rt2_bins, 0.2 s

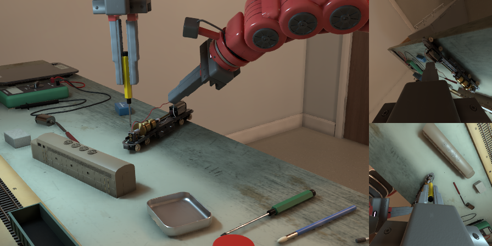R 655 -190 976, 0 0 -100, 75 -67 0, 10. L 528 -247 909, 23 -75 -62, 45 65 -61, 0. Camera 991 447 1140, -54 -78 -32, -82 58 -3

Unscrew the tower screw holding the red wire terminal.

0 128 129 128 128 128 72 253 128 128 128 128 128 128 254
